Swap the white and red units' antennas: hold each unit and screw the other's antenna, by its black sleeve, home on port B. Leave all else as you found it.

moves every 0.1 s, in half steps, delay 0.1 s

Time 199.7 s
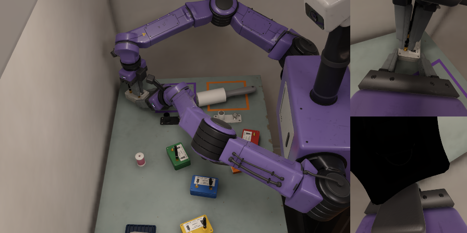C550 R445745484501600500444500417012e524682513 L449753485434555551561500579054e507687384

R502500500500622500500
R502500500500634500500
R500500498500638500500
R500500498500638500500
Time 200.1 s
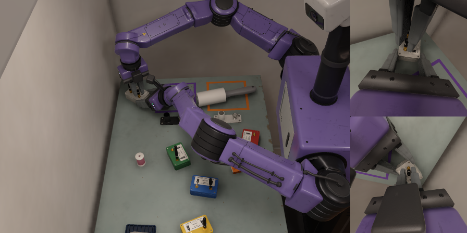C550 R445745484500600500406500465016e524682514 L449753485434555551561500579054e507687384

R500500498502638500500
R502500500500638498500
R500500500500638498500
R500500500500638500500
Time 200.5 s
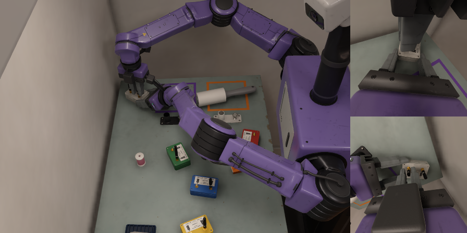C550 R445745484500600500411500546016e524683514 L449753485434555551561500579054e507687384

R500500500502638500500
R502500500500630500500
R502500500500592500500
hold
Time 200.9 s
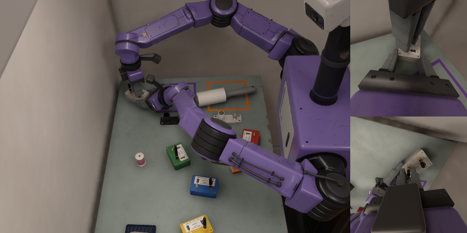C550 R445745484500600500474500596016e524683514 L449753485434555551561500579054e507687384

hold
R500498498500502500484
hold
hold
